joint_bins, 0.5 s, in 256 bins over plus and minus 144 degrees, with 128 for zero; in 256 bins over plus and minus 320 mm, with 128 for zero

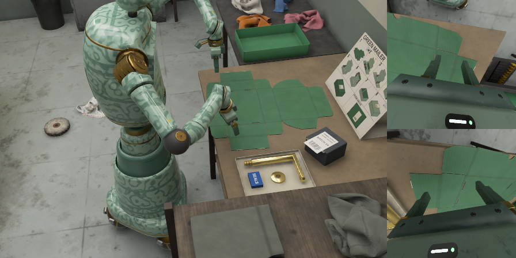R joints 47 50 -59 119 86 -91 62, 427 -171 75, 18 28 -94, -43 89 18, 110. L joints 108 51 -125 121 103 -69 89, 397 216 107, 1 -9 -100, 0 100 -9, 50. Torso joints 337. Base. Camera 311 -1563 1282, -2 75 -66, 100 -3 -6

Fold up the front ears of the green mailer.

133 126 125 129 138 116 150 255 128 128 128 128 128 128 128 117 128 128 128 128
